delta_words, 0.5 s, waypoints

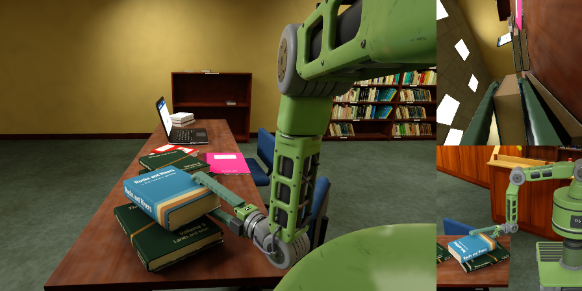R -54 366 718, -65 -3 76, 0 100 3, 61. Camera 468, 0 30 95, 100 -1 0

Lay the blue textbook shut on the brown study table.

R right 3 up 29 away 3 tipnear 1 tipleft 6 close 21
